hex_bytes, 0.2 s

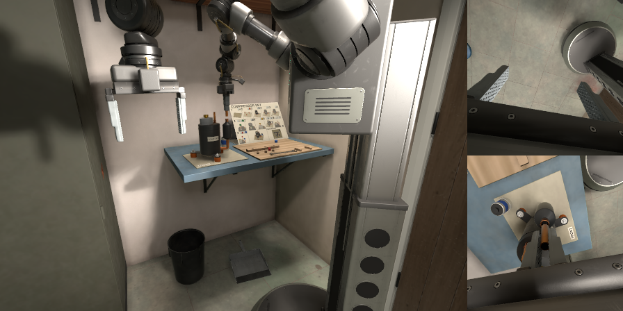R -39 85 1162, 0 100 0, 34 0 -94, 12. L -165 73 434, 0 100 0, 86 0 51, 110. Base. Camera 356, -1 28 96, 100 3 0

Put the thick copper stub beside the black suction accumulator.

7FA805832800800800FFF800800800800800800000800800800
